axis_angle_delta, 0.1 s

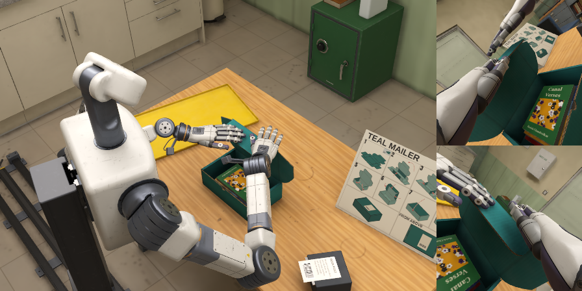R 540 144 208, 23 35 -91, 59 69 42, 30, tips 56 104 74, 27 143 97, 4 154 102, -18 145 97, -40 123 85. L 450 272 169, 50 -22 -84, -72 44 -54, 29, tips 55 -104 74, 27 -143 97, 4 -154 101, -18 -145 97, -40 -123 85. Base. Camera -82 -1027 1500, 27 68 -68, 90 -42 -6

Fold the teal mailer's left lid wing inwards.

right position: 0.1 0.0 -0.1; rotation: -0.11 0.96 -0.24 0.1; gripper: 3.0; thumb: 0.0 0.0 0.0; index: 0.0 0.0 0.0; middle: 0.0 0.0 0.0; ring: 0.0 0.0 0.0
left position: 0.1 0.1 -0.3; rotation: 0.08 1.00 0.06 0.8; gripper: 2.8; thumb: 0.0 0.0 0.0; index: -0.1 0.3 0.4; middle: 0.0 0.1 -0.1; ring: 0.0 0.2 0.3; little: 0.0 0.0 0.1
base: 0.0 0.0 0.0
